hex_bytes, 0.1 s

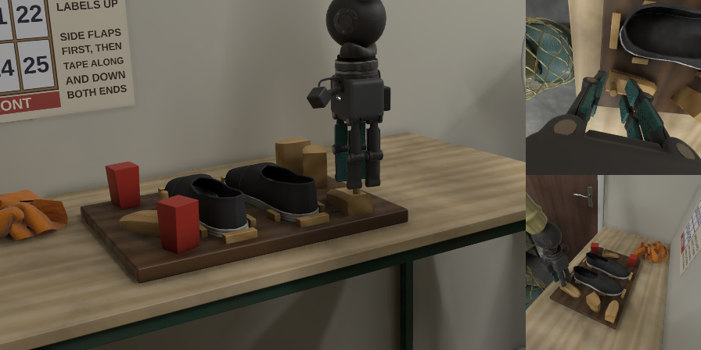R 129 304 1101, -1 100 0, -28 0 96, 34. Camera 392, -1 26 96, 100 5 0

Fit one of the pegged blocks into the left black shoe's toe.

7FE801805800800800FF6
